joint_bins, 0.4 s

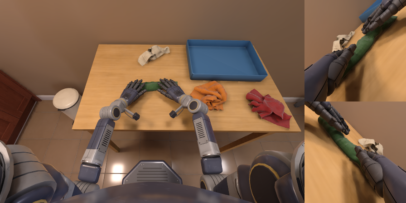R joints 7 1 -10 85 43 -39 -52, 517 -89 849, 32 20 -93, 78 49 38, 28, tips 56 104 74, 27 141 100, 5 153 102, -17 145 97, -40 123 85. L joints -38 -4 29 89 28 -30 -31, 505 90 850, 35 -15 -92, -84 37 -38, 28, tips 57 -104 74, 26 -141 100, 4 -153 102, -18 -145 97, -40 -123 85. Torso joints 677. Base. Head 0 60. Camera 99 0 1522, 50 0 -87, 0 -100 0

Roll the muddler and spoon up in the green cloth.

128 127 128 116 139 137 113 75 128 128 128 128 128 128 128 128 128 128 128 128 128 128 128 127 127 127 118 137 138 119 75 129 129 128 128 128 128 128 128 128 128 128 128 128 128 128 128 128 128 128 128 128
